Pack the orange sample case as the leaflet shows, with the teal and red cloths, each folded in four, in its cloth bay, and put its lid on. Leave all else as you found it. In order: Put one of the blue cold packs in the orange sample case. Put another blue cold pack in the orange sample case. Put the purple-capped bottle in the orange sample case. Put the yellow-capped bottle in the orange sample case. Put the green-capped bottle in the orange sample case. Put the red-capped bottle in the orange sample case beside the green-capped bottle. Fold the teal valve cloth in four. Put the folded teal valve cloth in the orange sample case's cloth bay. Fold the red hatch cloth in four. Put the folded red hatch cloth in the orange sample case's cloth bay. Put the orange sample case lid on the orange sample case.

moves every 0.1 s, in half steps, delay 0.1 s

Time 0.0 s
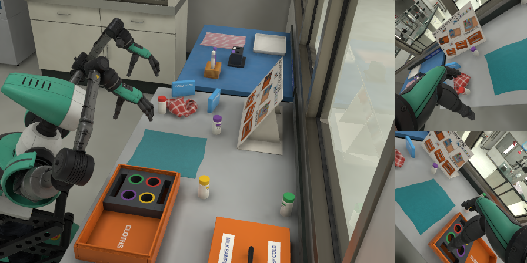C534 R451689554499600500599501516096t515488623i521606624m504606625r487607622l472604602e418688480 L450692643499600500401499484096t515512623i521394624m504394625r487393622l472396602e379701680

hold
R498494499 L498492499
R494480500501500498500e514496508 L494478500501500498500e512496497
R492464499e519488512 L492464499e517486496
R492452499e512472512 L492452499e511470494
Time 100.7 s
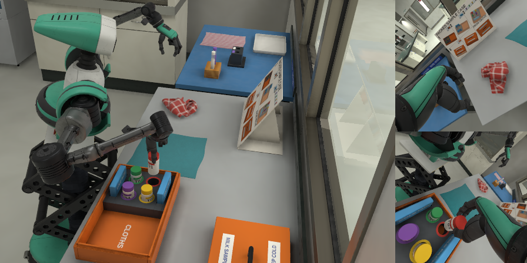C534 R470716529499600501478498597031t515522624i523567625m507568626r490543556l478542551e404687481 L473696712501600500403501524046t515484624i524423625m506423625r490459566l479461560e376685735

R500528489
R502510496
R500502500
hold
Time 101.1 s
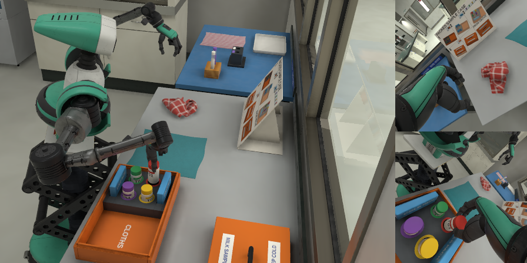C534 R470721528499600501477499597031t515522624i523567625m507568626r490543556l478542551e402687481 L473696712501600500403501524046t515484624i524423625m506423625r490459566l479461560e376685735

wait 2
R499500502498500499500
R497502503494500498500
R495504507493500497500
R494504508493500497500
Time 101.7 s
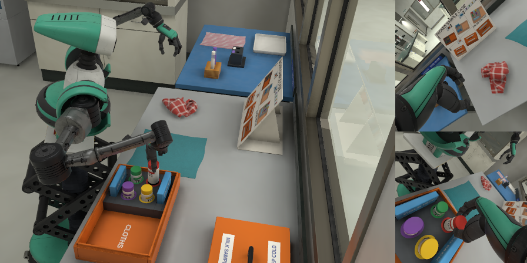C534 R470722528500600498477502597031t515522624i523567625m507568626r490543556l478542551e401687481 L473696712501600500403501524046t515484624i524423625m506423625r490459566l479461560e376685735

R494506508493500497500
R496508505
R498508504
R500508500
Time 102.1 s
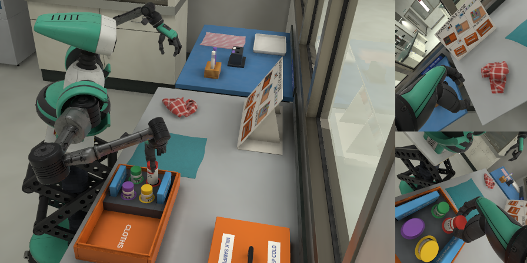C534 R469723529501600494477506597031t515522624i523567625m507568626r490543556l478542551e401687481 L473696712501600500403501524046t515484624i524423625m506423625r490459566l479461560e376685735

R500510500
R498512499
R498510499
R500510500
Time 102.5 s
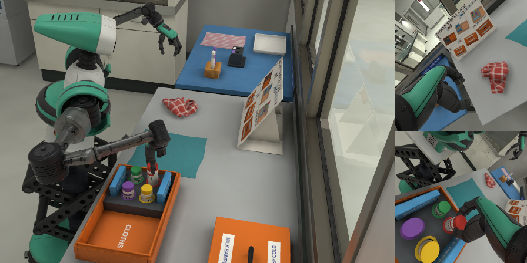C534 R469725529501600494477506597031t515522624i523567625m507568626r490543556l478542551e400687482 L473696712501600500403501524046t515484624i524423625m506423625r490459566l479461560e376685735

R500510500
R500510500
R500510500
R500510500498500499500
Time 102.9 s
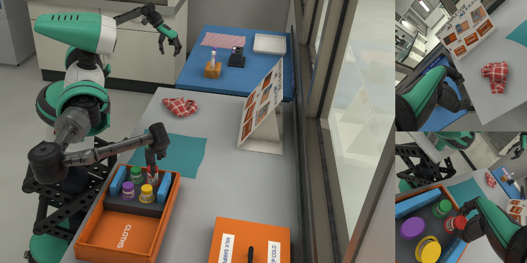C534 R469728529501600494477506597031t515522624i523567625m507568626r490543556l478542551e400687482 L473696712501600500403501524046t515484624i524423625m506423625r490459566l479461560e376685735

R500510500
R500510500
R500510500
R498510499
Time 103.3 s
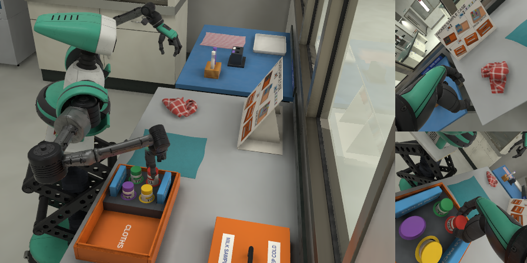C534 R469730529502600493477507597031t515522624i523567625m507568626r490543556l478542551e400687482 L473696712501600500403501524046t515484624i524423625m506423625r490459566l479461560e376685735

R498510499
R500508500
R500506500
hold
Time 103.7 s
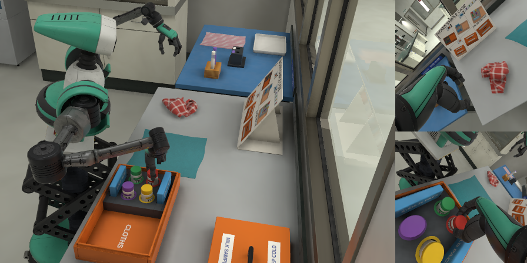C534 R469732529502600493477507597031t515522624i523567625m507568626r490543556l478542551e399686482 L473696712501600500403501524046t515484624i524423625m506423625r490459566l479461560e376685735

hold
Rt501517496i499492498m499491497
Rt500506499i500497499m500497499
Rt500499500i500501500m500501500
Rt500499500i500501500
Rt500498500i500502500m500502500
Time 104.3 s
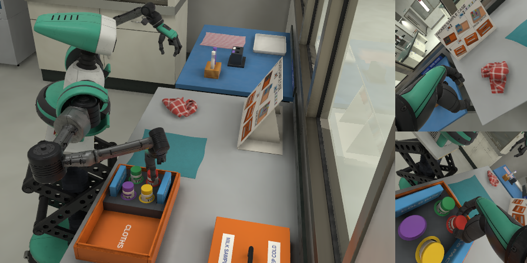C534 R469733529502600493477507597035t515520624i524569626m506570626r490543556l478542551e399686482 L473696712501600500403501524046t515484624i524423625m506423625r490459566l479461560e376685735

Rt500498500i500502500m500502500
Rt500495500i500507500m500507500r500499501l500499501
Ri500508500m500507500r501497503l500500503
R500500500t500498500r500498506l500499504
Rr500499504l501497504
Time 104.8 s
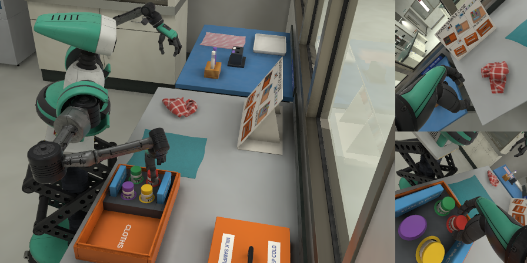C534 R469733529502600493477507597047t515515624i524576626m506577626r490540559l478541554e399686482 L473696712501600500403501524046t515484624i524423625m506423625r490459566l479461560e376685735

R500498500t500501500r500500503l501498504
R500484500r500501504
R500464500l500500503
R500440500r500500503
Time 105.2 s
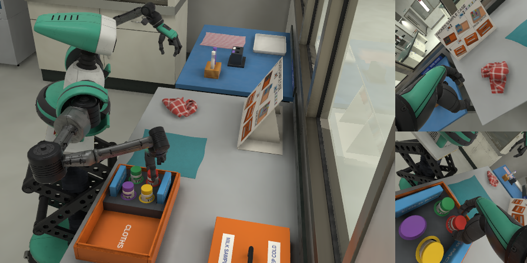C534 R469729529502600493477507597047t515516624i524577625m506578626r490541564l478539558e400686482 L473696712501600500403501524046t515484624i524423625m506423625r490459566l479461560e376685735

R498426499e510508498
R498436499r500500501l501500501
R500454500r500500501
R502476501
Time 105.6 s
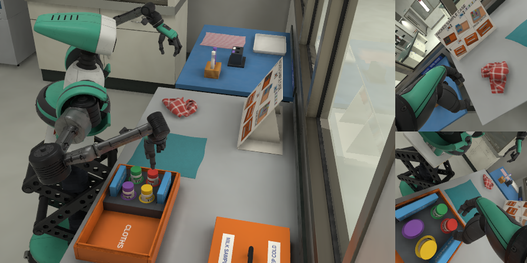C534 R469716529502600493477507597047t515516624i524577625m506578626r490540566l479539560e402687481 L473696712501600500403501524046t515484624i524423625m506423625r490459566l479461560e376685735

R500492500
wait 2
Li500499500
Lt500503501i500495501m500498500r500501501
Lt500511501i499487501m500491501r500503512l501501504
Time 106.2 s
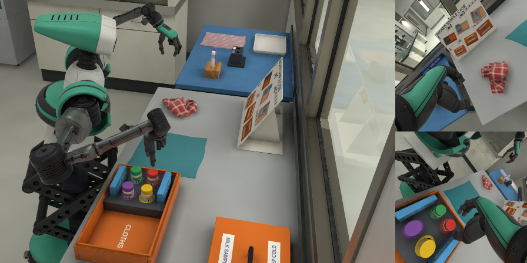C534 R469715529502600493477507597047t515516624i524577625m506578626r490540566l479539560e402687481 L473696712501600500403501524047t515484624i524423625m506423625r490459566l479461560e376685735

Lt500520500i498478500m499481501r498489540l501499526
Lt500521499i497479498m498478500r496454553l497476546
Lt500518498m498480499r496435539l491441539
Li499493498m499489499r499446514l492441516
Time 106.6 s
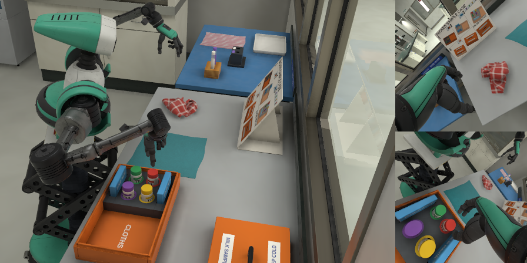C534 R469715529502600493477507597047t515516624i524577625m506578626r490540566l479539560e402687481 L473696712501600500403501524085t515503625i522401626m505405626r488448608l479460588e376685735

Lr501479500l496460495
Lr501491498l501488495
Ll501493496
Rt500498501i500504501m500501500 Ll500496497
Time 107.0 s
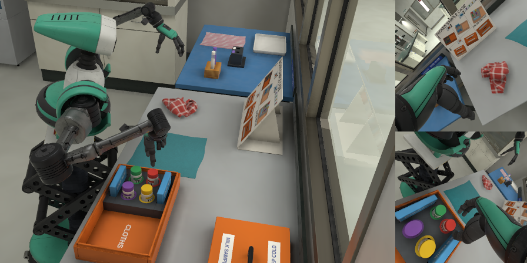C534 R469715529502600493477507597047t515516624i524577625m506578626r490540566l479539560e402687481 L473696712501600500403501524096t515512623i521394624m504394625r487396622l472399604e376685735

Rt500489501i499513501m500507500r500496509l500500502 Lr500499500
Rt500480501i498518501m499518501r498509538l501499522
Rt500478499i497523498m498522501r496536553l497519544
Rt500482497m498520499r497564542l493555541
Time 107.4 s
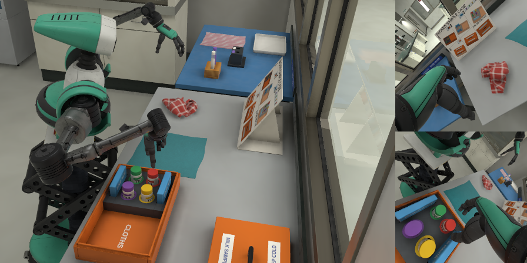C534 R469715529502600493477507597076t515501626i523594627m506591627r490540593l480536574e402687481 L473696712501600500403501524096t515512623i521394624m504394625r487393622l473399604e376685735

Rr498553518l492563519
Rr501528501l494545498
Rr501513498l500515494
Rl501506497
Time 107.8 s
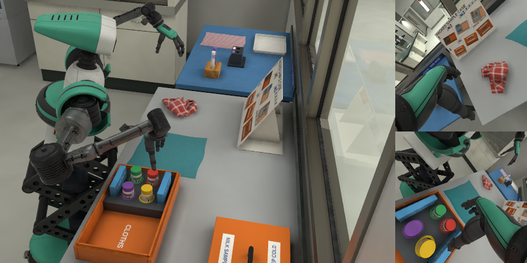C534 R469715529502600493477507597096t515488623i521604625m504606625r487600623l471601604e402687481 L473696712501600500403501524096t515512623i521394624m504394625r487393622l473399604e376685735

Rl501502499
Rt500507502i500498501m500498500r500499500 Lt500493502i500506502m500502500r500502500l499503502
R503498508501504498500t500513502i500492501m500492500r500492500l500495503 L504502491500498500500t500487502i500513502m500507500r500508500l500508504
R510498517503512499500t500516501i500488501m500488500r500489500l500492504 L508506477500496500500t500484501i500516501m500512500r500512500l500511505
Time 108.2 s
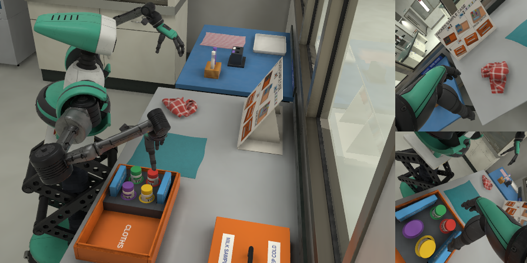C534 R469715529502600493477507597096t515489623i521604625m504605625r487606622l472604602e402687481 L473696712501600500403501524096t515511623i521395624m504394625r487394622l472400604e376685735

R517498531502520501500i500489500m500488500r500489500l500492504 L515512454500494500500t500488500m500512500r500512500l500510503
R525496543502528501500t500509499i500491499m500488500r500489500l501492504 L523518436500490500500t500491500i500509500m500512500r500512500l500511502
R530496552503534499500t500511500i500491500m500488500r500489500l501493503 L529524421500486500500t500489500i500511500m500512500r500512500l500512500
R530496556501538498500t500514500i500489500m500488500r500489500l501490502 L531526416500484500500t500487500i500511500m500512500r500512500l500510500
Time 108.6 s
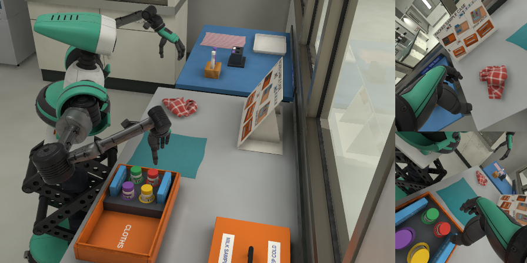C534 R473715537501600494494506600067t515507624i521588625m504589625r488590622l472593608e406686481 L477699701500600500402500518066t515493625i521414626m504411625r487411622l472416610e382684736

R530494556501538498500t500511500i500488500m500488500r500489500l500488501 L531526411500486500500t500489500i500510500m500512500r500512500l500503500
R530494556503538499500t500503500i500490500m500495500r500489500l500489500 L531524411500486500500t500498500m500505500r500505500l500502500
R530494556503538497500t500502500m500495500r500495500l499496500 L531524411500486500500t500498500m500505500r500505500
R530496556503538497500t500498500i500499500m500499500r500496500l500496500 L531526411498484499500i500502500m500501500r500503500e583484488
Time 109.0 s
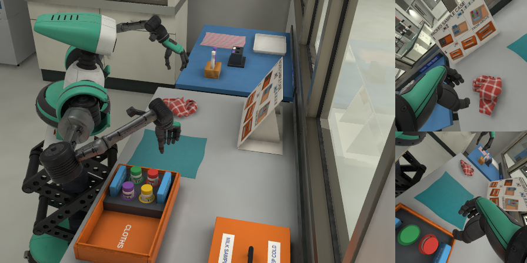C534 R480714549500600495522505597043t515518624i521574626m504577625r488576622l473579609e412685481 L483705682500600500400500507044t515483625i521426626m504423626r487423622l472423609e398682735

R531496559503538497500t500505499i500497499m500497499 L529524417499486497500t500491498i500505499m500503499r500503500
R532496557503538499500t500501500i501500500m500498500l500500499 L526520424501488498500t500499500i500501500m500501500
R530494556503538499500t500503500i500498500l500499500 L520516443500490500500t499500500i500499500m500502500
R530494556502538496500t501508499i500496500m500497500 L513512464
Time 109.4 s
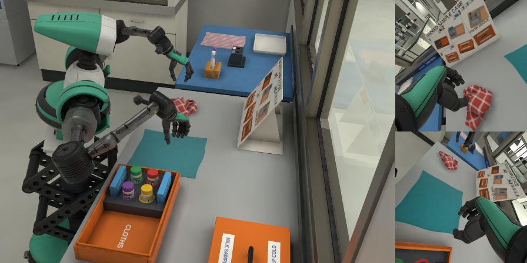C534 R485713560499600496545504589038t515520624i521572625m504574625r488574622l473576609e420685482 L489709667501600500400501498035t515477624i521429625m504425625r487426622l472424609e411679732

R530494558502538496500t500500501i500501500m499500500 L505506483500498500500t500501500
R530494558503538499500t500498500
R531494559503538499500i500503500m500501500
R532496557501538498500
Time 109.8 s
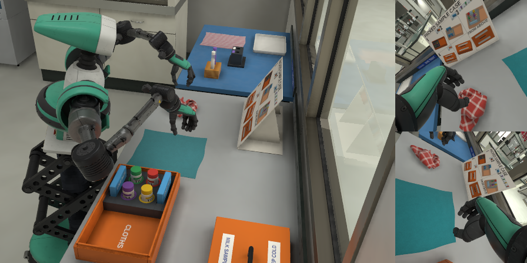C534 R492712572499600498568502573036t515522625i521572625m504573625r488574622l473576609e434685485 L490711662500600500400500495038t515480624i521427626m504427625r487426622l472424609e417679730

R530496556502538496500e576492541
R530494556502538496500
R529494556502538496500
R526498552501534498500
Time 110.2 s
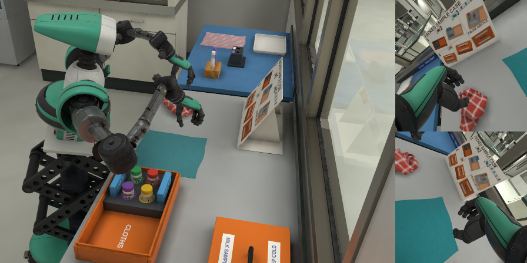C534 R499711584500600499586501552038t515520624i521573625m504573625r488574622l473576609e450684493 L491711662500600500400501496039t515480624i521427626m504427625r487426622l472424609e417679730

R520496539501526498500
R513496525500518500500 L500498500
R506498511
R500500504501502498500
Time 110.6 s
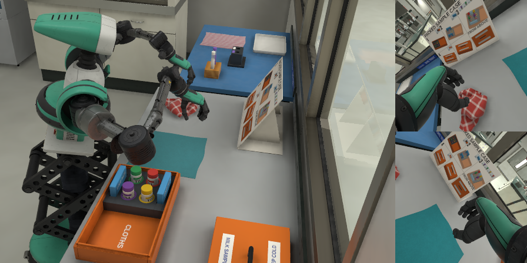C534 R504711593500600500595500533038t515520624i521573625m504573625r488574622l473576609e462683504 L491711662500600500400500496039t515480624i521427626m504427625r487426622l472424609e417679730

R500500500
hold
hold
B494502493
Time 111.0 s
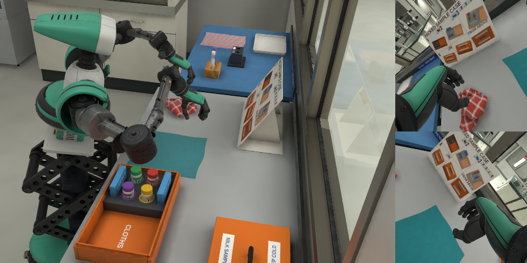C534 R504711593501600500595499532038t515520624i521573625m504573625r488574622l473576609e462683503 L491711662500600500400500496039t515480624i521427626m504427625r487426622l472424609e417679730

B482505481
R492496499500500500500 B469509467
B458512455
B449515446
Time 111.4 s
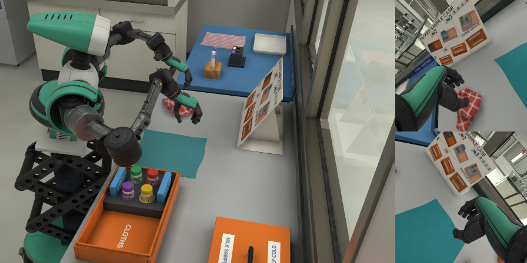C534 R494711585500600500597500526038t515520624i521573625m504573625r488574622l473576609e450683500 L485711655500600500400500503039t515480624i521427626m504427625r487426622l472424609e416679728

B443517440
R499500502 B442519437
B443518438
B448516443
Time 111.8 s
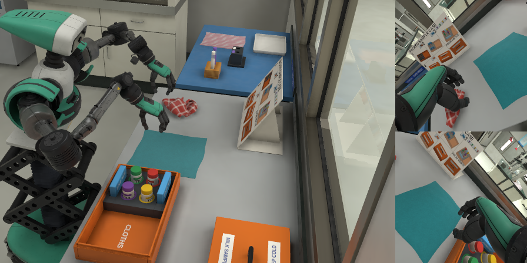C534 R459711568501600500600499506038t515520624i521573625m504573625r488574622l473576609e395683493 L464710638500600500403500523039t515480624i521427626m504427625r487426622l472424609e412679723

B455513452
B466510463
B479506477
hold
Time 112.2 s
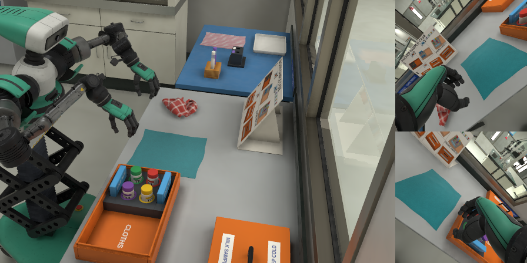C534 R439710562501600500600499495038t515520624i521573625m504573625r488574622l473576609e370683493 L452710631501600500406501533039t515480624i521427626m504427625r487426622l472424609e410679721

hold
hold
hold
hold
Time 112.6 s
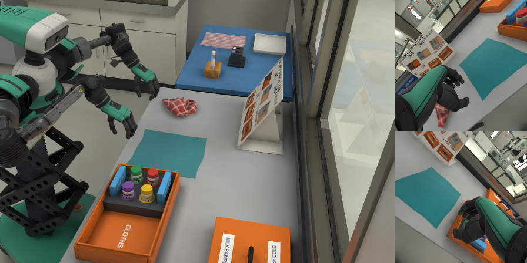C534 R439711561500600500600500494038t515520624i521573625m504573625r488574622l473576609e366683494 L453711630500600500406500534039t515480624i521427626m504427625r487426622l472424609e410679721

hold
hold
hold
hold
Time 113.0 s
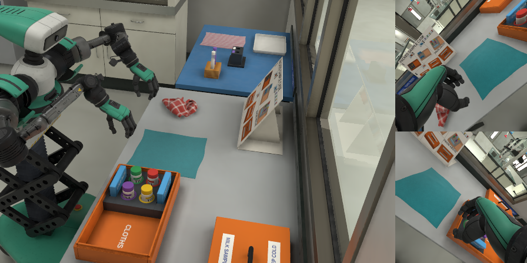C534 R439711561500600500600500494038t515520624i521573625m504573625r488574622l473576609e366683494 L452711630500600500406500534039t515480624i521427626m504427625r487426622l472424609e409679721

hold
R508506501 L508506497
R523516503 L520518493
R544532503500498500500 L539534486
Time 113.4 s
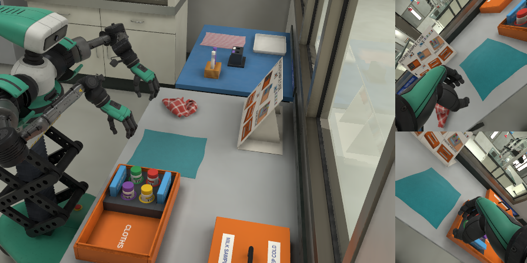C534 R440712561500600500600500495038t515520624i521573625m504573625r488574622l473576609e367683494 L453712629501600500406500534039t515480624i521427626m504427625r487426622l472424609e410679720

R561544504 L556544480500502500500
R570556504500498500500 L567554476
R576558506 L569558475
R577560507501498498500 L571560476498502499500
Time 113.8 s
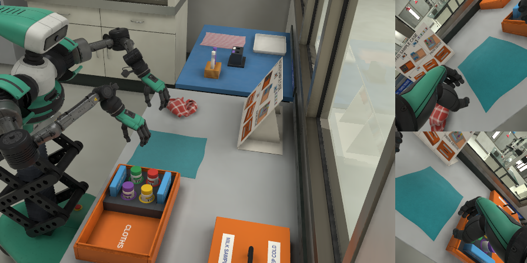C534 R455724562499600500600501496038t515520624i521573625m504573625r488574622l473576609e376688499 L467723624500600500406499534039t515480624i521427626m504427625r487426622l472424609e416684714

R577558507501496498500e540518528 L571560476e526518463
R574556505 L567558476501502498500e524514464
R566550504 L560552477
R546540504 L544538484
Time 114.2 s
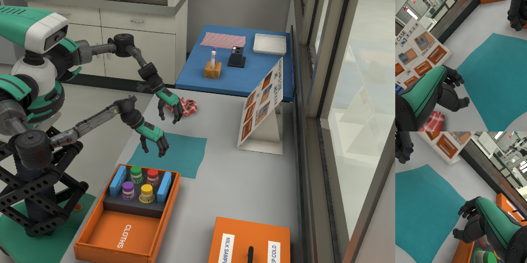C534 R469734564499600500600501498038t515520624i521573625m504573625r488574622l473576609e382691503 L480734620499600501407499536039t515480624i521427626m504427625r487426622l472424609e420686708

R527528503 L525526491
R514510502 L512510497
hold
hold
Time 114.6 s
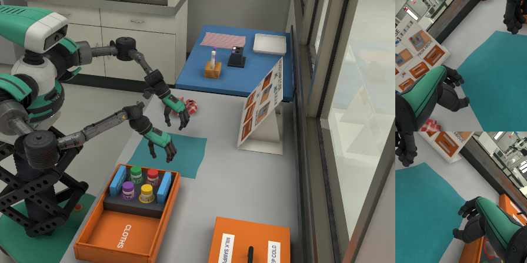C534 R474739564500600500600500498038t515520624i521573625m504573625r488574622l473576609e386694507 L485739618500600501407500536039t515480624i521427626m504427625r487426622l472424609e423689703

hold
hold
R500512500 L501512498
R500524500 L502524496
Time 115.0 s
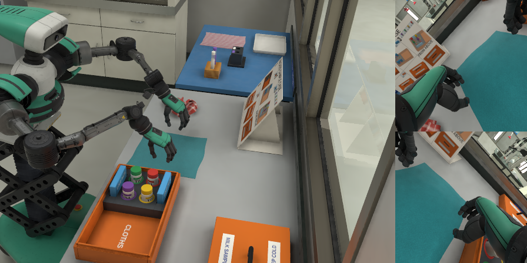C534 R474740564500600500600500498038t515520624i521573625m504573625r488574622l473576609e386694507 L485740618500600500407500536039t515480624i521427626m504427625r487426622l472424609e423689703

R500538500 L500538494500502500500
R500542500 L500542496
R500536500 L499536497
R498524499 L500524500
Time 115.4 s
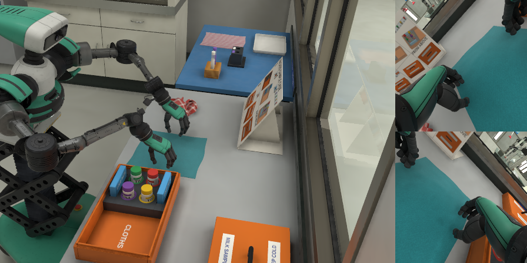C534 R474748564500600500600500498038t515520624i521573625m504573625r488574622l473576609e386698507 L485748617500600500407500537039t515480624i521427626m504427625r487426622l472424609e423693702

R498512499 L500512500
hold
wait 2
R500500500 L500500500
R500504500 L500504500
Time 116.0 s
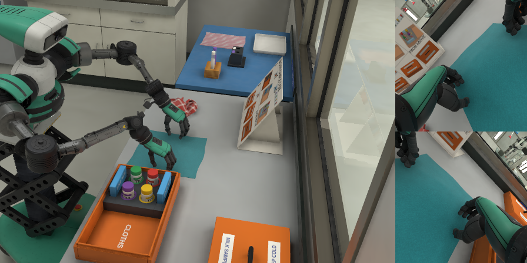C534 R474750564500600500600500498038t515520624i521573625m504573625r488574622l473576609e385698507 L485750617500600500407500537039t515480624i521427626m504427625r487426622l472424609e423694702

R500506500 L498506499
R500506500 L498508499
R500504500
hold
